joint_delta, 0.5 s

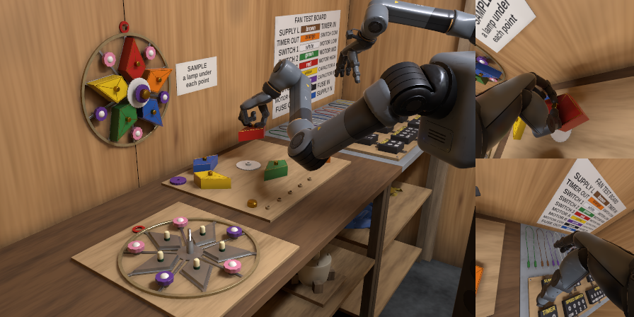R joints 97 38 -68 80 -112 83 -118, 605 53 283, 0 0 -100, 100 0 0, 96, tips 17 -13 122, 29 106 123, 6 107 125, -18 107 121. L joints 31 36 -14 93 4 -107 76, 616 399 125, 1 1 -100, -40 -92 -1, 2, tips 17 -32 107, 25 -56 109, 6 -45 64, -13 -42 57. Torso joints 614. Base. Camera -774 895 586, 89 -28 -36, -30 -95 0

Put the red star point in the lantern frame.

R499500500501499499501500 L255595676708613602315498t501495498i499506497m500500500r500501501 B500500500
